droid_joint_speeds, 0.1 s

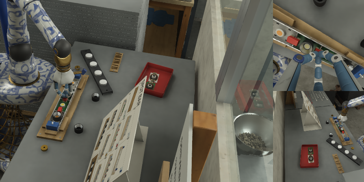R joints 62 4 24 119 -2 57 57, 334 -219 61, 1 -1 -100, -7 -100 1, 0, tips 0 -8 147, 7 3 147, -6 2 147. Torso joints 408. Base. Camera 653 -1353 1110, 0 76 -65, 99 8 10

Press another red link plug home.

[-0.01, 0.04, -0.01, 0.03, -0.02, -0.06, 0.02, 0.98, 0.000, 0.034, -0.013, -0.033, -0.022, -0.014, 0.033, -0.010, -0.023, -0.003, 0.000, 0.000, 0.00]
